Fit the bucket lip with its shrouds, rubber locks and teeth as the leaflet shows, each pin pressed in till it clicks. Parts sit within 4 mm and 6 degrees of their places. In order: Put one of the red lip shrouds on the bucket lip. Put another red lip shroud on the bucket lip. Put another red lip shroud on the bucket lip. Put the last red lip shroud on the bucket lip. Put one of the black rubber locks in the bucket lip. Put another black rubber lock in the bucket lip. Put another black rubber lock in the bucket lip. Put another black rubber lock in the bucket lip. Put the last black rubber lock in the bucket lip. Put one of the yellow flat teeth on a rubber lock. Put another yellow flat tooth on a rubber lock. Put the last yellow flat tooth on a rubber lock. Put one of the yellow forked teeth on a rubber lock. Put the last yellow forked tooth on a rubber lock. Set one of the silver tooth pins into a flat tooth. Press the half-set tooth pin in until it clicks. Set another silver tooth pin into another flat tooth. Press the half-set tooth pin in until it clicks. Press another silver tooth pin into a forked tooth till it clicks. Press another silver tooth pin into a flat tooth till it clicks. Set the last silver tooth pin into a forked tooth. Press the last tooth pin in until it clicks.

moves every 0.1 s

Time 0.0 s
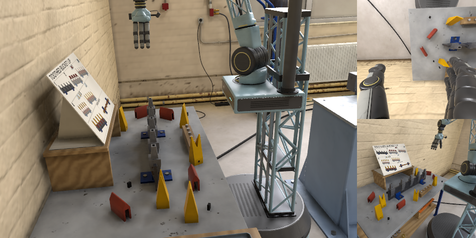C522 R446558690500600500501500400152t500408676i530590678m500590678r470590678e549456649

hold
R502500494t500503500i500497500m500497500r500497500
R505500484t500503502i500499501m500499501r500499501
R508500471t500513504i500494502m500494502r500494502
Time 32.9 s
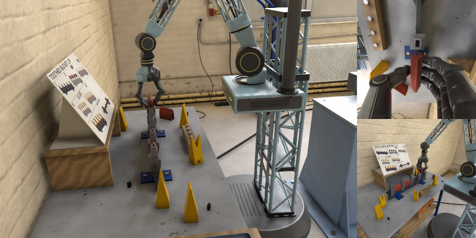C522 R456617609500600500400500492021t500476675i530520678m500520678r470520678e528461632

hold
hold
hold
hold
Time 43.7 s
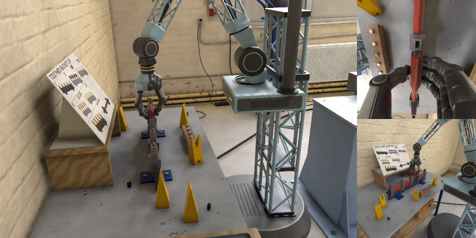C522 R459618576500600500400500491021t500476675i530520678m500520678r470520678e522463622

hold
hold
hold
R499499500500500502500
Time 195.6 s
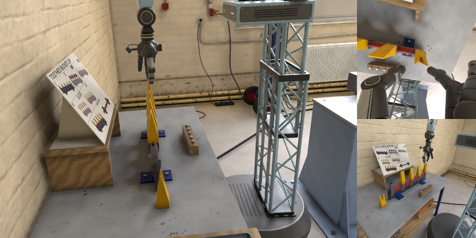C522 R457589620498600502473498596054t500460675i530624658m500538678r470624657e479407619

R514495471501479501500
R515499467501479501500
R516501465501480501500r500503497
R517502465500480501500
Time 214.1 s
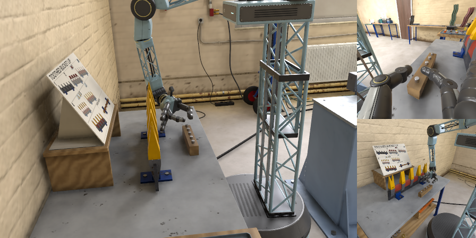C522 R497638604554522418416505446020t500477676i530625657m500521678r470624657e456510638

hold
hold
R500505500
R500510500
R500515500e504516504
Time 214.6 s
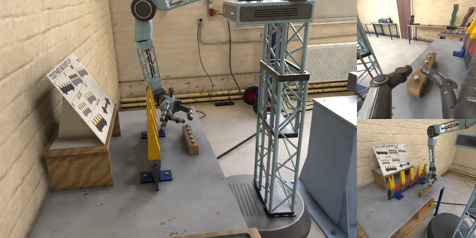C522 R497640604554522418416505446020t500477676i530625657m500521678r470624657e456512638

R501517500e504516504
R501515500e504516503
R500511500e503511500
R500506500e502506501
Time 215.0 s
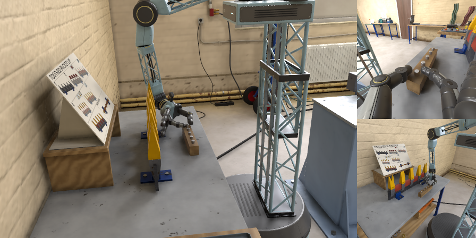C522 R497646604554521418416505446020t500477676i530625657m500521678r470624657e457517639

R500503500501500500500
hold
hold
hold
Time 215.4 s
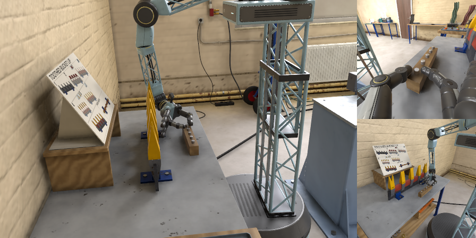C522 R497647604554522419416505446020t500477676i530625657m500521678r470624657e458518639

Rt500503500m500497500
Rt500505500m500495500
hold
Rt500505500m500495500
Rt500499500m500499500
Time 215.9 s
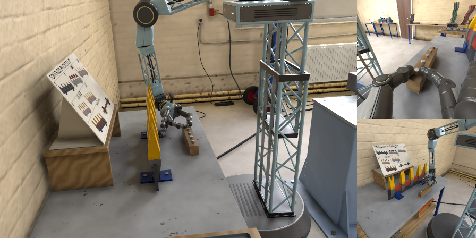C522 R497647604554522419416505446012t500482676i530625657m500517678r470624657e458518639

Rt500506498i500498501m500489496r500497503
Rt500513494i500495504m500479490r500493506
Rt500519492i500493506m500472486r500493506
Rt500518492i500492506m500474487r500492506
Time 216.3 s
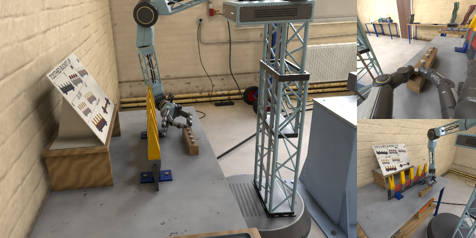C522 R497647604554522419416505446008t500483675i530620661m500514677r470619662e458518639

Rt500518492i500492506m500473487r500492506
R500498500i500492506r500492506
R500496500i500492505r500492505
R500493500i500492505r500492505
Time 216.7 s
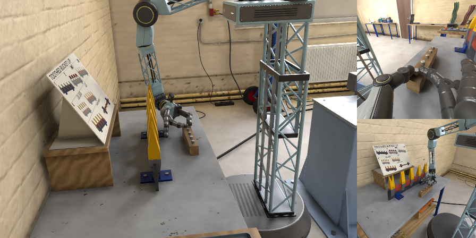C522 R497646604554522418416505446008t500483675i530610668m500515677r470610669e457517639

R500491500i500492505r500492505
R500488500i500492505r500492505
R500486500i500492504r500493504
R500484500
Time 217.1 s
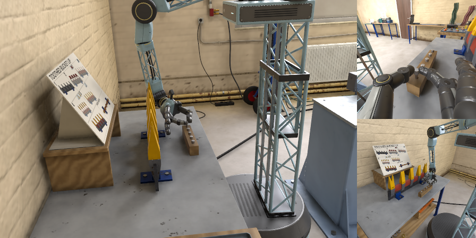C522 R497642604554522418416505446008t500483675i530600674m500515677r470600674e456513639

R500483500
R500483500i500497501
R500483500
R501483500499500501500e497482502
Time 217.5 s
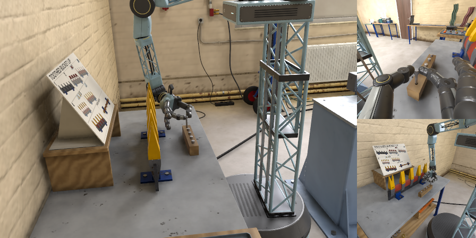C522 R497635604553522418416505446008t500483675i530596676m500515677r470598675e455506638

R502483498499500505500e497479505
R504483495499500510500
R507483492499501514500
R510483489500501517500
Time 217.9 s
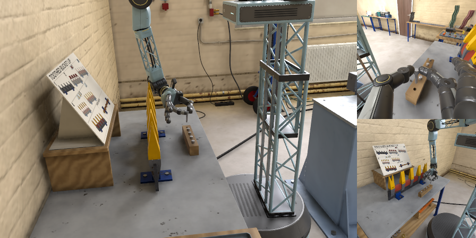C522 R499628602550527418416494447008t500483675i530595676m500515677r470598675e453496639

R512483486500501519500
R514483484500500520500
R516485481501500520500
R517486480502499520500
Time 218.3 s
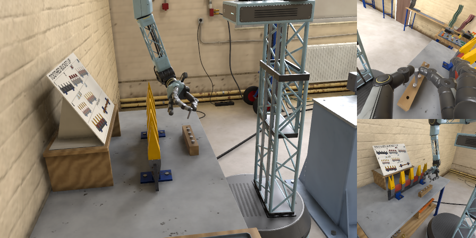C522 R504622596540539417420472447008t500483675i530595676m500515677r470598675e453482643

R517486480502499520500e503471513
R516486481502498520500e504473516
R514487482502498520500e505478518
R510489483503497520500e505481514
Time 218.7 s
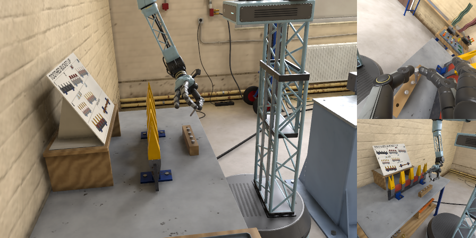C522 R510617588529551419432452445008t500483675i530595676m500515677r470598675e455472648

R504492483504497520500e504483510
R497496483504496520500e503487506
R492501483504496519500e500491497
R486504483505495519500e499494488
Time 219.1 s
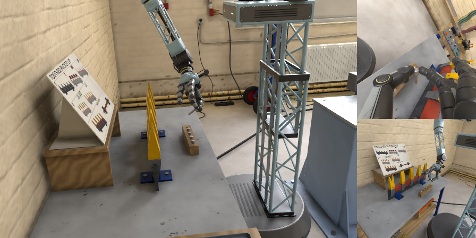C522 R510616582518561423450438439008t500483675i530595676m500515677r470598675e456467651

R483507481506495519500e496493477
R481509481506495519500e495496466
R481509480506495519500e495498455
R480509481507495519500
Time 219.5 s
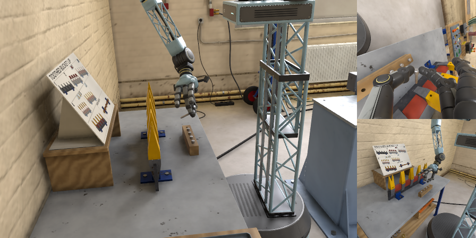C522 R502619574506570429471433432008t500483675i530595676m500515677r470598675e454465638

R480509481508495519500
R479508483509494518500
R478507484509494518500
R477506487508494517500
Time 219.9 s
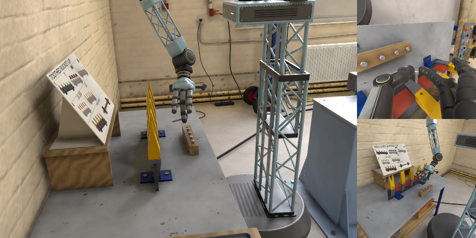C522 R494623567494577437494437423008t500483675i530595676m500515677r470598675e455462616

R478504490508495515500
R479503493506496511500
R480501495504497507500
R484501497502499504500
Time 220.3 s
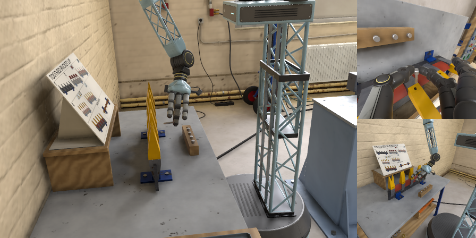C522 R485624564486580442509443418008t500483675i530595676m500515677r470598675e457460602

R490500499
hold
hold
hold
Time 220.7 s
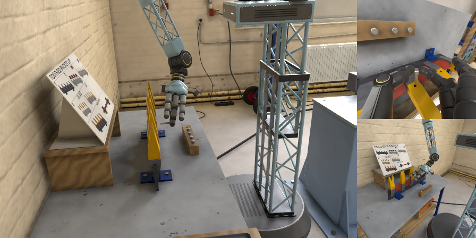C522 R483624563484581443509444418008t500483675i530595676m500515677r470598675e458459601

hold
R498500500501501499500
R496500500501502498500
R494499500500502498500
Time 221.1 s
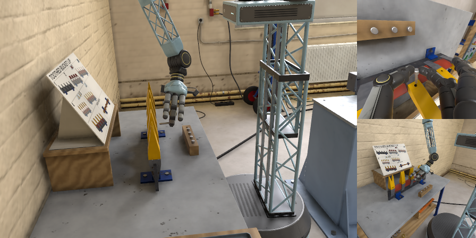C522 R482625563485582444507444417008t500483675i530595676m500515677r470598675e458458600

R495499500
R496500500500501499500
R497500499
R496500499
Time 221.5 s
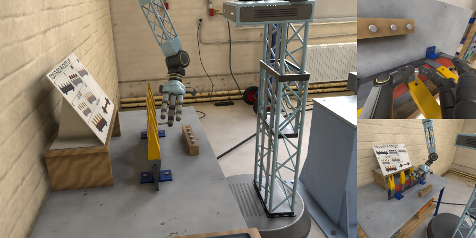C522 R480624563485582444505444417008t500483675i530595676m500515677r470598675e458457602

R495500500
R494500500
R494500500
R494499500
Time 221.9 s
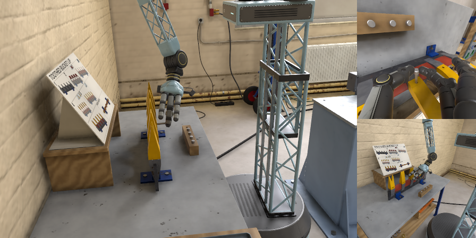C522 R478625563485582444505444417008t500483675i530595676m500515677r470598675e458457603

R494499500
R494499500
R494500500
R493500500
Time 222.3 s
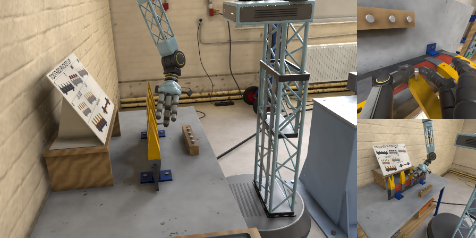C522 R475624563485582444505444417008t500483675i530595676m500515677r470598675e458456604

R493500499
R493500499
R494500500
hold
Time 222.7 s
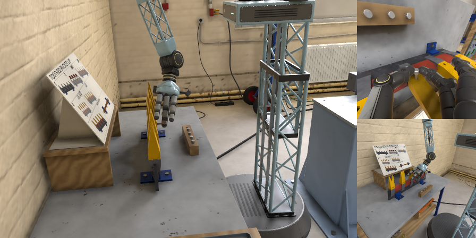C522 R474625563485582444505444417008t500483675i530595676m500515677r470598675e458456604

hold
hold
Rt500512495m500481492
R500500500t500504499m500494498
Rt500499500m500501500
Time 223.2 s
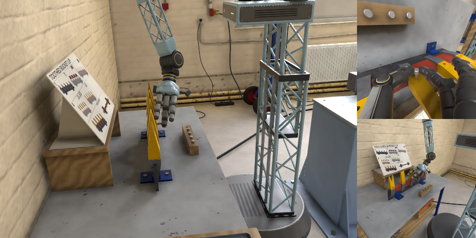C522 R474624563485582444505444417010t500483675i530595676m500516678r470598675e457456604

R502500500
R505500501t500499500
R509501503m500500499
R510502506t500497499m500502499
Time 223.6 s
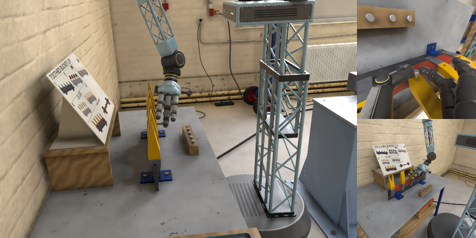C522 R475625563485582444505444417012t500481676i530595676m500517678r470598675e457456604

R509504509m500503500
R504505510t500497500i500508496r500507496
R500505509i500516491m500502501r500515491
R495503505t500498501i500517490r500516490
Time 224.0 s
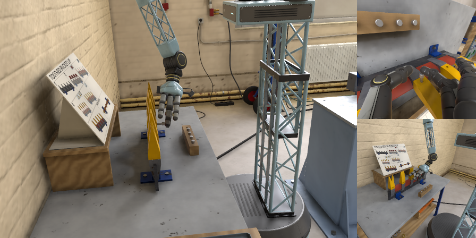C522 R477627567485582444505444417018t500478675i530606670m500520678r470608670e457459606

R491501502i500516490r500515490
R489500500i500512492m500501500r500512490
R488499499i500509493r500508493
R486500499i500506495m500501500
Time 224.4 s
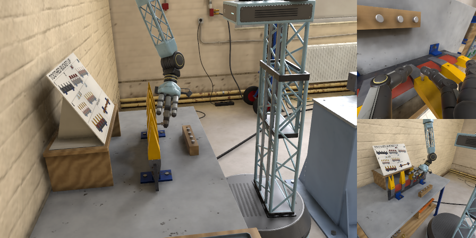C522 R475626567486582444506444417019t500477676i530620660m500520677r470622659e456458607

R484500499
R483500499
R484500499m500501501
R487500499
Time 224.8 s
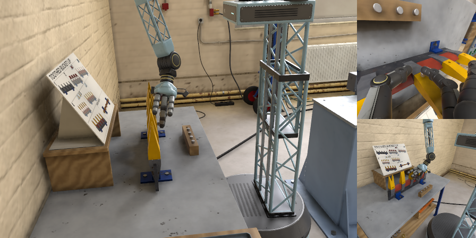C522 R471627566486582444506444417021t500477676i530623658m500521678r470623658e456457608

hold
hold
R501500500
R510501501
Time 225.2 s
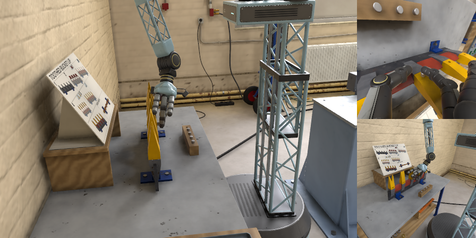C522 R471626567485582444506444417021t500477676i530623658m500522678r470623658e456457608

R518502502498504496500
R523502504495506492500
R522502506493508489500i500501499m500499500r500501499
R520503507492510487500
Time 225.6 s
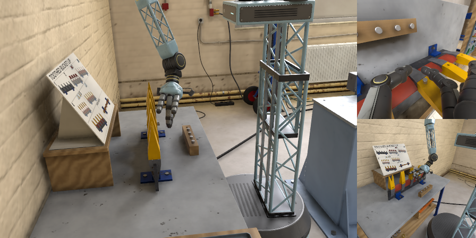C522 R479627568489579440493439421021t500477676i530623658m500521678r470623658e455461615

R519505507491510485500i500501499r500502499
R519505507491510484500i500501499
R518506509491510483500
R518507509492509483500
